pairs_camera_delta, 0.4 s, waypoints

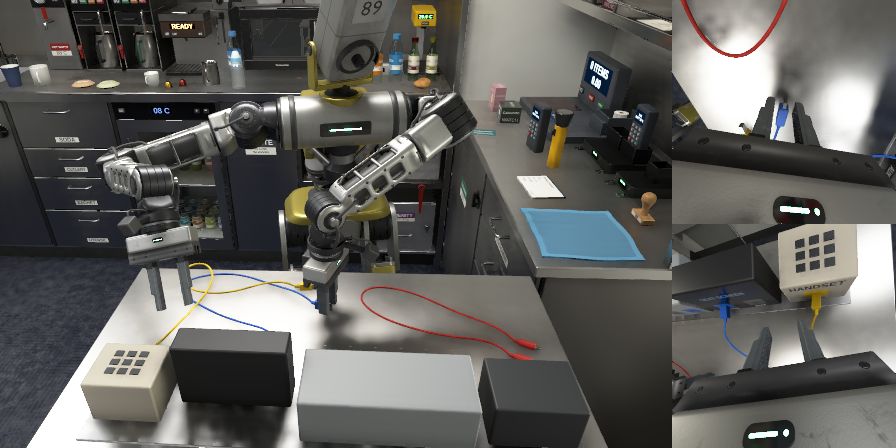R -279 132 874, 20 98 -5, -98 20 1, 37. L -16 158 1011, 1 86 52, -40 48 -78, 26. Base. Camera 676, -1 -86 -52

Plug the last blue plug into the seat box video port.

R: position x=+81 y=-12 z=+34 rotation rx=+3.7 ry=-5.3 rz=-24.3 | L: position x=+0 y=+2 z=+1 rotation rx=-0.1 ry=+0.0 rz=+0.0 grip=-26 | base forward=+0 left=+0 turn_left=+0.0
